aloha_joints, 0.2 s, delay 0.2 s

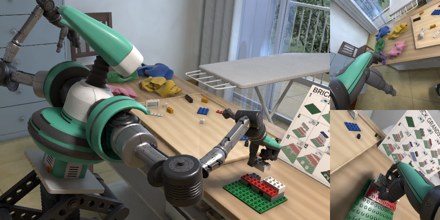R joints 111 95 -83 119 81 -64 22, 511 -387 72, 0 0 -100, 100 7 0, 16, tips 17 25 107, 17 67 108, 6 44 63, -10 43 56, -22 42 51. L joints 114 132 -32 122 111 -110 21, 196 471 289, -2 0 -100, -90 -43 2, 96, tips 15 12 123, 21 -106 124, 4 -106 125, -13 -107 122, -28 -104 102. Torso joints 112. Base. Camera -385 -1132 719, 52 76 -39, 84 -55 5
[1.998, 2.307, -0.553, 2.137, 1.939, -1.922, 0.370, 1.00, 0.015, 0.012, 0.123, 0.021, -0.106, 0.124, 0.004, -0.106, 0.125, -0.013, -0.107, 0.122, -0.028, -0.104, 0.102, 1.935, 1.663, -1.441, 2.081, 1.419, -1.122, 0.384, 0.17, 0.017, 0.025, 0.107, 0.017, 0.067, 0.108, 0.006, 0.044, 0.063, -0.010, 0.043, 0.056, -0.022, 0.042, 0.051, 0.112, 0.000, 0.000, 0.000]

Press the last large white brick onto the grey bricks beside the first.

[1.998, 2.307, -0.552, 2.138, 1.939, -1.921, 0.370, 1.00, 0.015, 0.012, 0.123, 0.021, -0.106, 0.124, 0.004, -0.106, 0.125, -0.013, -0.107, 0.122, -0.028, -0.104, 0.102, 1.924, 1.678, -1.448, 2.089, 1.406, -1.114, 0.391, 0.01, 0.018, 0.030, 0.105, 0.018, 0.058, 0.105, 0.006, 0.045, 0.063, -0.010, 0.043, 0.056, -0.021, 0.041, 0.052, 0.112, 0.000, 0.000, 0.000]
